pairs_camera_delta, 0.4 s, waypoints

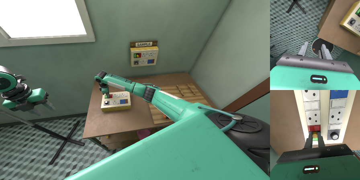R -239 43 798, 0 66 75, 21 74 -64, 18. L -434 102 437, -1 66 75, 92 -30 27, 48. Base. Head -24 49. Camera 713, 0 -66 -75

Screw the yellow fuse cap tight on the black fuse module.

R: position x=+1 y=+1 z=+0 rotation rx=-0.1 ry=-0.6 rz=-0.8 grip=+15 | L: position x=+0 y=+0 z=+0 | base forward=+0 left=+0 turn_left=+0.0 | head pan=+0.1 tilt=+0.1
